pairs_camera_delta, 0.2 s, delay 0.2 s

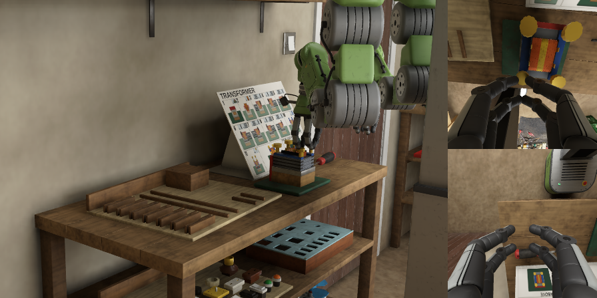R 480 -67 2135, -2 97 22, -59 17 -79, 22, tips 18 -19 147, 18 19 147, -18 19 147, -18 -19 146. L 242 -12 1847, -2 98 22, 53 -17 83, 9, tips 19 11 145, 18 -14 146, -18 -6 143, -18 6 143. Base. Camera 536, 2 -97 -22

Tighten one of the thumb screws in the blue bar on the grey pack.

R: position x=+0 y=+0 z=+1 grip=+1 thumb thumb_x=+0 thumb_y=-1 thumb_z=+0 index index_x=+0 index_y=+0 index_z=+0 middle middle_x=+0 middle_y=+0 middle_z=+0 ring ring_x=+0 ring_y=+0 ring_z=+1 | L: position x=-2 y=+1 z=-3 rotation rx=-0.6 ry=+15.8 rz=+3.1 grip=-9 thumb thumb_x=+0 thumb_y=-7 thumb_z=-3 index index_x=+0 index_y=+13 index_z=-5 middle middle_x=+0 middle_y=+9 middle_z=-4 ring ring_x=+0 ring_y=-8 ring_z=-4 | base forward=+0 left=+0 turn_left=+0.0
